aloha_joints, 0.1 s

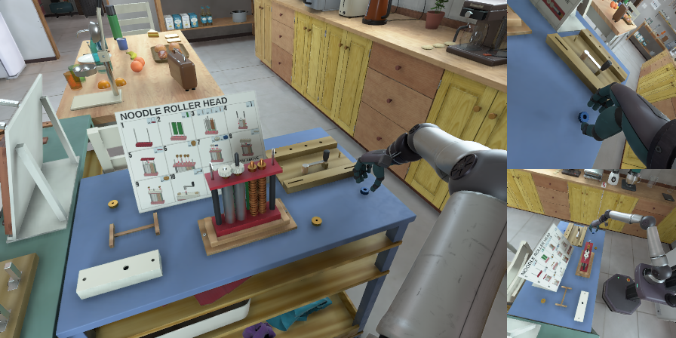R joints 60 64 29 52 9 50 -70, 587 -424 40, -1 0 -100, 97 25 -2, 35, tips 15 22 124, 21 72 125, 4 72 126, -12 72 122, -27 74 109. Torso joints 606. Base. Camera 42 121 645, 75 -25 -61, -34 -94 -3
[1.046, 1.117, 0.500, 0.912, 0.153, 0.878, -1.215, 0.36, 0.015, 0.022, 0.124, 0.021, 0.072, 0.125, 0.004, 0.072, 0.126, -0.012, 0.072, 0.122, -0.027, 0.074, 0.109, 0.606, 0.000, 0.000, 0.000]

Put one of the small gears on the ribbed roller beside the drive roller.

[1.046, 1.122, 0.501, 0.912, 0.153, 0.877, -1.220, 0.33, 0.015, 0.025, 0.124, 0.021, 0.070, 0.125, 0.004, 0.069, 0.126, -0.012, 0.070, 0.122, -0.027, 0.072, 0.109, 0.606, 0.000, 0.000, 0.000]
